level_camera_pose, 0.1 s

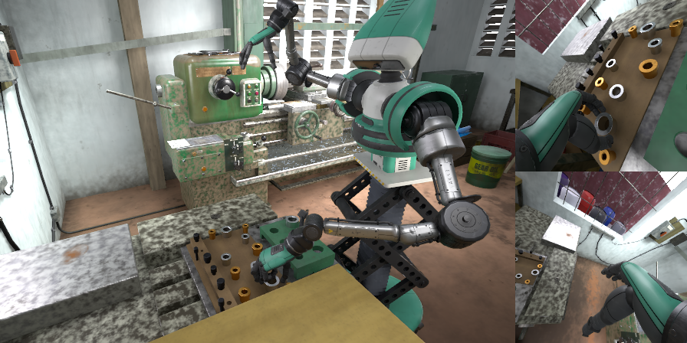R 4 97 1168, 0 100 0, -99 0 -11, 96, tips 15 -12 123, 21 106 124, 4 106 125, -13 107 122, -28 104 102. L 38 640 650, 0 100 0, 100 0 -8, 45, tips 15 -16 125, 24 -77 126, 6 -77 125, -10 -40 66, -21 -39 60. Base. Camera 683, 0 42 91, 100 1 0
R501524542500600500401500489096t500500500i500500500m500500500r500500500l500500500 L510660412500600500600500492045t500500500i500500500m500500500r500500500l500500500 B500500500

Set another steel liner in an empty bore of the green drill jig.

L509660412500600500600500492026t500496500i500506500m500505500
